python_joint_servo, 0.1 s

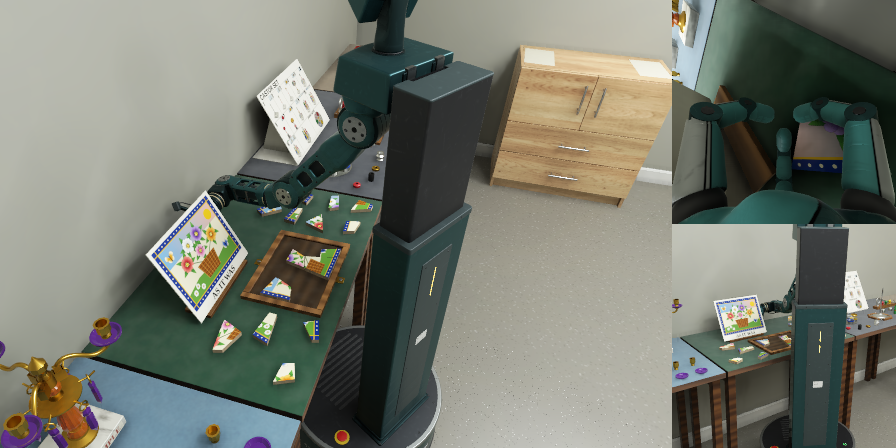R joints -16 33 46 86 -102 75, 429 327 20, -32 68 -66, 36 -56 -75, 26, tips 0 -21 136, 18 10 137, -18 11 136. Torso joints 585. Base. Camera -591 751 952, 56 -55 -62, -69 -72 2
arm.servo_j([-0.283, 0.577, 0.808, 1.505, -1.774, 1.305])
arm.gripper.move(0.026)
arm.move_thumb(0.000, -0.021, 0.136)
arm.move_index(0.018, 0.010, 0.137)
arm.move_middle(-0.018, 0.011, 0.136)
torso.move(0.585)
base.move(0.000, 0.000, 0.000)

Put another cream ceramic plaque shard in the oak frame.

arm.servo_j([-0.226, 0.574, 0.814, 1.494, -1.831, 1.306])
arm.gripper.move(0.027)
arm.move_index(0.019, 0.011, 0.137)
